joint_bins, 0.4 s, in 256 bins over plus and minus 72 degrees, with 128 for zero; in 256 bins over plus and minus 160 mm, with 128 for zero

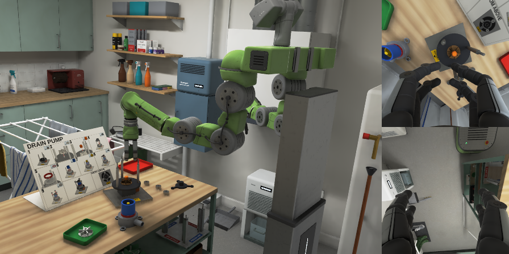R joints 27 -13 90 35 122 145 5, 465 -394 209, 0 0 -100, 0 100 0, 126, tips 18 -74 147, 18 74 147, -18 74 147, -18 -74 147. L joints 11 6 73 31 124 143 -104, 558 292 203, -1 0 -100, 80 -60 -1, 19, tips 18 18 145, 18 -17 145, -18 -17 145, -18 16 145. Torso joints 844. Base. Camera -619 1205 759, 65 -72 -26, -73 -68 5

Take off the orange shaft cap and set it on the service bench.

128 128 128 128 128 128 128 255 128 128 128 128 128 128 128 128 128 128 128 128 124 136 121 125 130 125 128 50 128 135 130 128 118 132 128 118 132 128 138 132 128 128 128 128
